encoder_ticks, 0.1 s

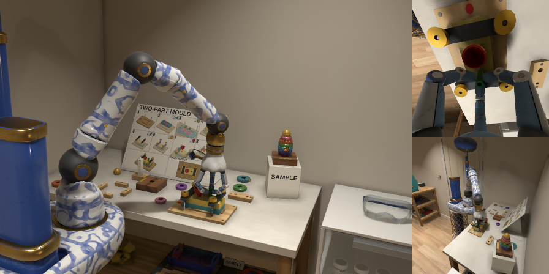R joints 40 28 -2 104 3 50 -4, 398 -288 75, -1 4 -100, 77 -64 -3, 14, tips 0 -17 132, 13 7 132, -11 6 132. Torso joints 533. Base. Camera -926 -797 708, 89 36 -29, 39 -92 4
2498,2361,2022,3236,2085,2619,2006,14,0,-17,132,13,7,132,-11,6,132,533,0,0,2048

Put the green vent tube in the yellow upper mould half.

2497,2357,2022,3234,2085,2625,2006,35,0,-29,132,23,14,132,-23,13,132,533,0,0,2048
